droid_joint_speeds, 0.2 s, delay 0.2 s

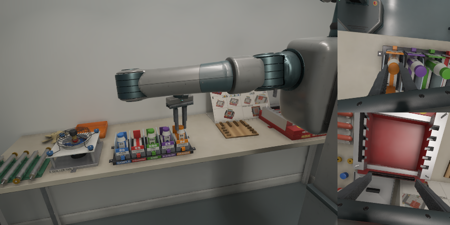R joints 96 49 -103 103 -88 81 -127, 603 -299 169, 0 0 -100, 0 100 0, 128. L joints 76 86 -86 130 -98 83 -121, 394 453 136, -1 1 -100, -24 97 1, 31. Torso joints 792. Base. Camera -518 654 601, 91 -14 -38, -18 -98 -6

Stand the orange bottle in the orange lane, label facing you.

[0.02, 0.10, 0.03, -0.26, 0.00, 0.03, -0.17, 0.27, 0.03, 0.01, 0.03, 0.01, 0.04, 0.04, 0.00, 0.65, 0.000, 0.000, 0.000, 0.00]
